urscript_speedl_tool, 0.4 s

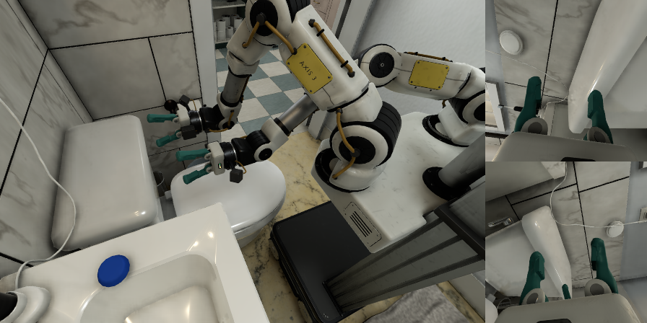R -123 404 317, -92 0 -39, 0 -100 0, 72. L -221 404 442, -93 -1 -37, 0 100 0, 72. Camera 783, 2 77 64, 100 -3 0

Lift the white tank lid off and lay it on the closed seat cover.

speedl(in_tool([0.001, -0.093, 0.000, 0.00, 0.00, 0.00]), a=5) # right
rq_move(0) # right
speedl(in_tool([0.001, 0.093, 0.000, 0.00, 0.00, 0.00]), a=5) # left
rq_move(0) # left
